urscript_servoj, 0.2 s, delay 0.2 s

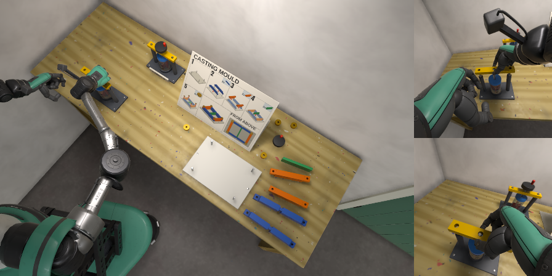R joints 74 12 -73 59 -142 56 -92, 697 8 179, 20 45 -87, 91 -42 -1, 12, tips 15 29 124, 16 67 125, 6 45 63, -10 43 56, -22 42 50. L joints 54 39 -45 98 -127 64 -131, 581 88 232, 2 -45 -89, -100 5 -5, 19, tips 17 -23 106, 17 -70 108, 6 -43 74, -10 -40 66, -21 -39 59. Torso joints 328. Base. Camera 146 -601 1282, 32 6 -95, 20 -98 0
servoj([1.2991, 0.2150, -1.2788, 1.0357, -2.4747, 0.9748, -1.6064]) # right
rq_move(223) # right
set_thumb([0.015, 0.029, 0.124]) # right
set_index([0.016, 0.067, 0.125]) # right
set_middle([0.006, 0.045, 0.063]) # right
set_ring([-0.010, 0.043, 0.056]) # right
set_little([-0.022, 0.042, 0.050]) # right
servoj([0.9488, 0.6732, -0.7934, 1.7127, -2.2160, 1.1162, -2.2832]) # left
rq_move(205) # left
set_thumb([0.017, -0.023, 0.106]) # left
set_index([0.017, -0.070, 0.108]) # left
set_middle([0.006, -0.043, 0.074]) # left
set_ring([-0.010, -0.040, 0.066]) # left
set_little([-0.021, -0.039, 0.059]) # left
set_torso([0.328])
set_base([0.000, 0.000, 0.0000])

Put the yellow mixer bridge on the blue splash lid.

servoj([1.2737, 0.2052, -1.2955, 1.0084, -2.4926, 0.9345, -1.5933]) # right
rq_move(255) # right
set_thumb([0.016, 0.042, 0.120]) # right
set_index([0.017, 0.054, 0.121]) # right
set_middle([0.006, 0.045, 0.062]) # right
rq_move(204) # left
set_thumb([0.017, -0.022, 0.107]) # left
set_little([-0.021, -0.039, 0.060]) # left
